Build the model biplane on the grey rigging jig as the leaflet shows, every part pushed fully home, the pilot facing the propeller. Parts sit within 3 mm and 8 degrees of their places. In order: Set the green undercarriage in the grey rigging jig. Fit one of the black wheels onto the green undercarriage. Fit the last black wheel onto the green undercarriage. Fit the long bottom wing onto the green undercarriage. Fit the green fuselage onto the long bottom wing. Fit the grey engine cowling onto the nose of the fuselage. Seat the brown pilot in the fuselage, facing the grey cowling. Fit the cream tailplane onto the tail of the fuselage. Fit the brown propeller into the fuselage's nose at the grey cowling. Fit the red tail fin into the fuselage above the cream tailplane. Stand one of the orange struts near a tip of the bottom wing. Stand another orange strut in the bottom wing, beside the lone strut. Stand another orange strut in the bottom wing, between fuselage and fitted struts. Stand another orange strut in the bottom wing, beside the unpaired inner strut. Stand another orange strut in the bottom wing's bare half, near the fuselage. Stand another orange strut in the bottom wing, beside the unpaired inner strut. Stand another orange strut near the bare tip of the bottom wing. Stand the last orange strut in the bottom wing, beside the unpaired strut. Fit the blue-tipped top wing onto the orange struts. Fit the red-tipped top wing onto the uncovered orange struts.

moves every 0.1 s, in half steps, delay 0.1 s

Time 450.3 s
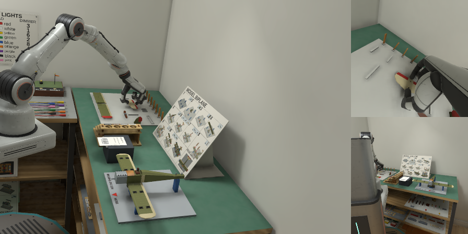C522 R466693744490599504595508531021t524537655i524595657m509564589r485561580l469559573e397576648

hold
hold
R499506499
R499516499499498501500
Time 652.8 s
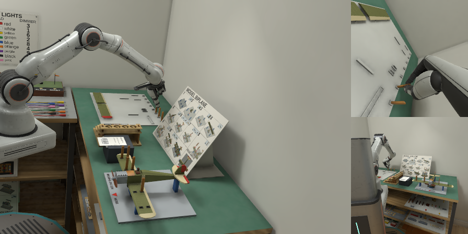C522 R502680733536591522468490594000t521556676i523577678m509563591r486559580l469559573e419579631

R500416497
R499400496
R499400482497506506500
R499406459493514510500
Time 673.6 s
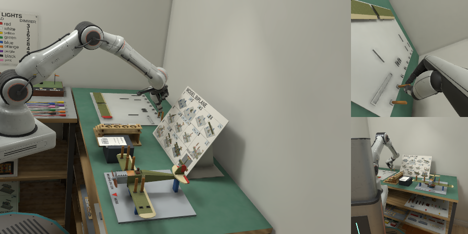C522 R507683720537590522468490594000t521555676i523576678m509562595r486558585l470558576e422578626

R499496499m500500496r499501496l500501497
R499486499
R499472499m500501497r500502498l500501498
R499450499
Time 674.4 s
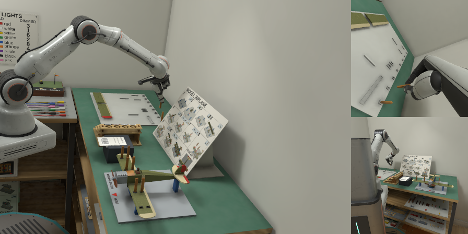C522 R507662719537590522469490594000t521555676i523575678m509564589r485561579l469560572e417570622

R500414449493516513500
R503442426489522517500
R502474411487526521500
R503492404486528523500
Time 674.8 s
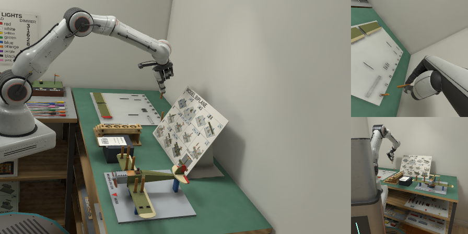C522 R507650705529595511484493598000t521555676i523575678m509564589r485561579l469560572e412563615

R503496404484528521500
R503498407484528521500
R503500404484528521500
R503502404484530521500
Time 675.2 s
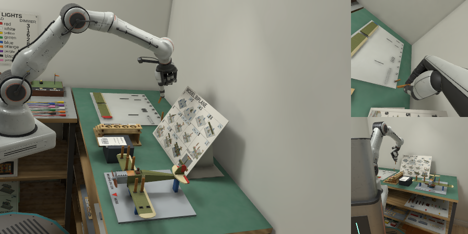C522 R507650683514599497505502600000t521555676i523575678m509564589r485561579l469560572e410560609

R502500405484530518500
R500498407484530518500
R502500408484530518500
R503500409484532516500
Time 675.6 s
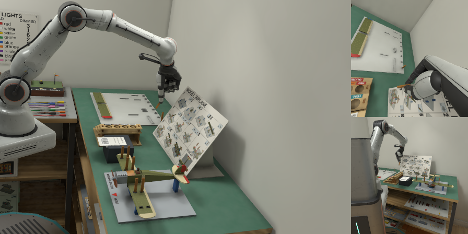C522 R506650663498599486526514595000t521555676i523575678m509564589r485561579l469560572e409558604

R503500409483532514500
R500500412484532513500t503517494
R502500414484532513500
R502500414483532511500
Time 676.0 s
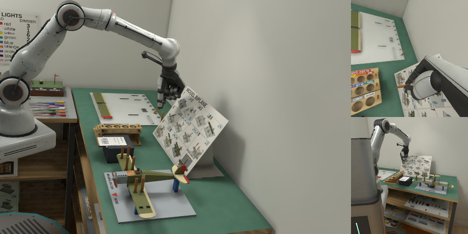C522 R506650643484596478547527584000t521555676i523575678m509564589r485561579l469560572e409557600

R503500412484532510500
R500500415484532510500
R500502412483534508500
R500502415484534507500
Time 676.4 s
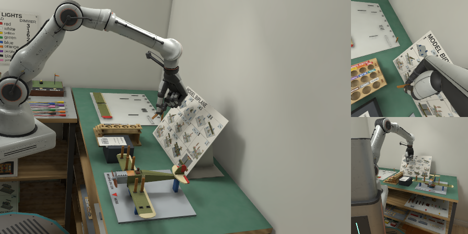C522 R507650625471592474564539567000t522555676i523575678m509564589r485561579l469560572e409556596

R500500415483534506500
R500500415483534506500
R499500417484532504500
R499502417483532503500
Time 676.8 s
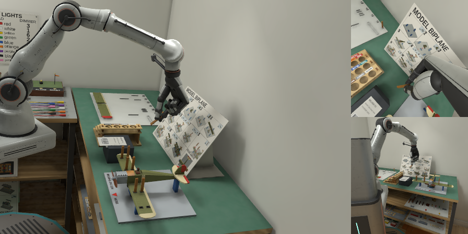C522 R507650606460588474576548544000t522555676i523575678m509564589r485561579l469560572e409556592

R499502417483534503500
R500500418484532501500
R500500418484532499500
R497500418483534497500
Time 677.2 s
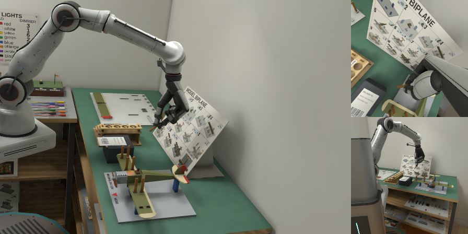C522 R507650588453585476584552517000t522555676i523576678m509564589r485561579l469560572e409556589

R496500419482534499500
R499500422483532497500
R499502419483532497500
R497500421483532497500
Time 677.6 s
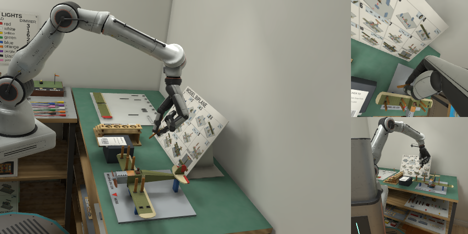C522 R506650571448583479586550489000t522555676i523576678m509564589r485561579l469560572e410556586

R497500421483530494500
R497498421482530493500
R496498422482532493500
R497500421482532490500
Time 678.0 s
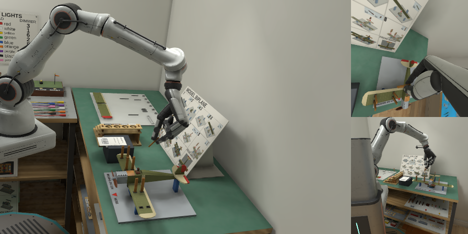C522 R506650554447583482582544462000t522555676i523576678m509564589r485561579l469560572e411557582

R497500421482530490500
R496500422482530490500
R496500425482530490500
R496498425480528489500
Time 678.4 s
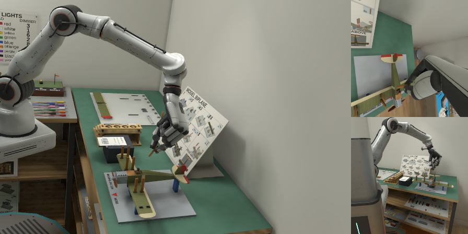C522 R506650536450585484572531439000t522555676i523576678m509564589r485561579l469560572e412558579

R496498425479528487500
R494498426480528486500
R494500426480528486500
R494500424479528487500
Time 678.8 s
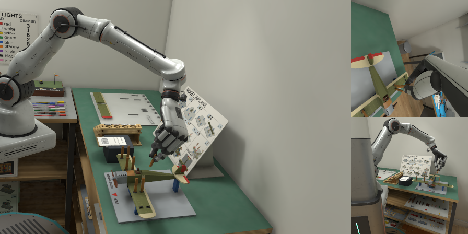C522 R506650519455588483559514420000t522555676i523576678m509564589r485561579l469560572e414560575

R496500428480528489500
R497502426480528486500
R497510432480526486500
R494526441483522489500
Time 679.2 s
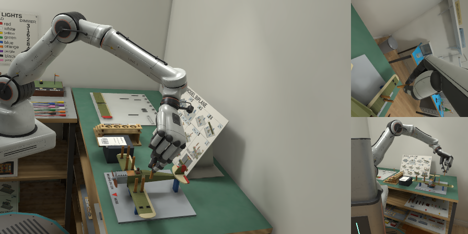C522 R506650503461590480541498409000t522555676i523576678m509564589r485561579l469560572e417563571

R496544453487518493500
R499552470490510496500
R499554484494504497500
R497546497
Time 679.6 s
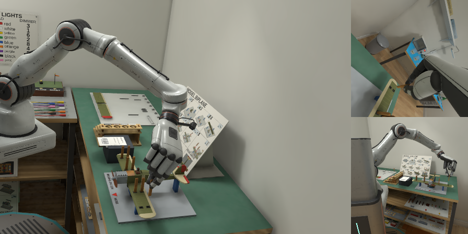C522 R506661496462590478532490406000t522555676i523576678m509564589r485561579l469560572e422568568

R497536500497500500500
R499520501
hold
R499498501
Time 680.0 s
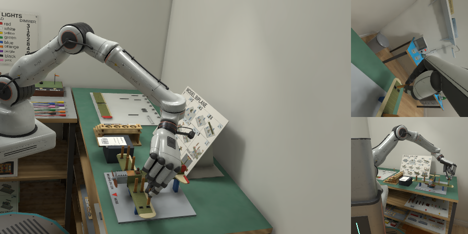C522 R506666496462590477532489406000t522555676i523576678m509564589r485561579l469560572e423570568

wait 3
R497500503
hold
Rt504517494
hold
hold
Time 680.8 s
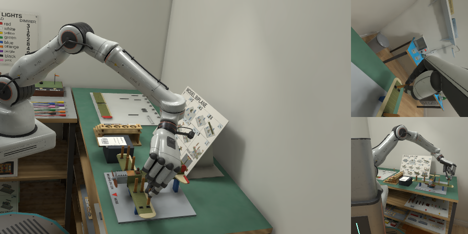C522 R506666496462590477532489406000t522555676i523576678m509564589r485561579l469560572e423570568

R499500501503500497500
R501504501
hold
R500500500501500499500
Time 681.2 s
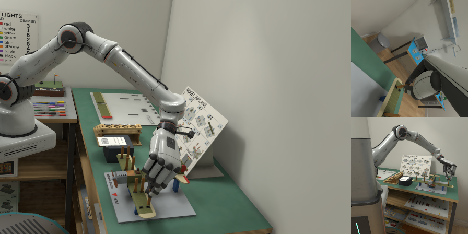C522 R506667496463590478532490406000t522555676i523576678m509564589r485561579l469560572e423570568

R499498501
hold
hold
R497500500
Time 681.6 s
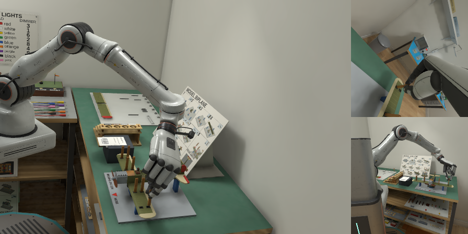C522 R506667496464591479532491406000t522555676i523576678m509564589r485561579l469560572e423570568

R497502500
R497502500
hold
R497500500
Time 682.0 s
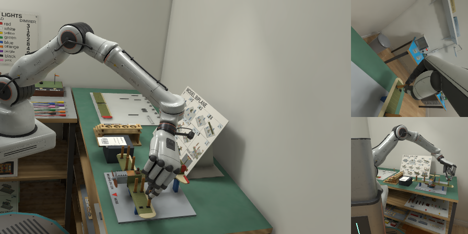C522 R506668496464591479532491406000t522555676i523576678m509564589r485561579l469560572e423570568

R497502500
R499504501
hold
R499500501
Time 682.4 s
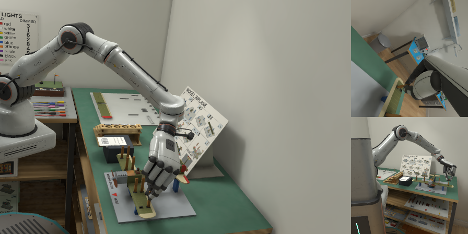C522 R506669496464591479532491406000t522555676i523576678m509564589r485561579l469560572e423570568

hold
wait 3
R497504503
R497508503
R499506501
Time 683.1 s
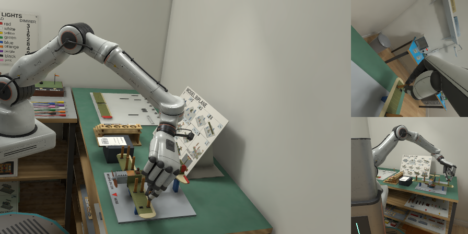C522 R506670496464591479532491406000t522555676i523576678m509564589r485561579l469560572e424570568

hold
hold
hold
hold
R497500500
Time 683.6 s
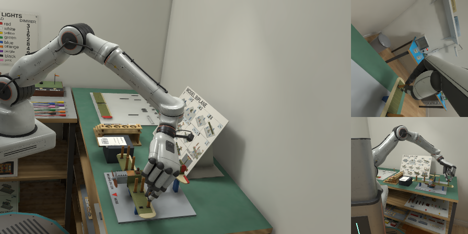C522 R506670496464591479532491406000t522555676i523576678m509564589r485561579l469560572e424570568

hold
R499500501
hold
hold
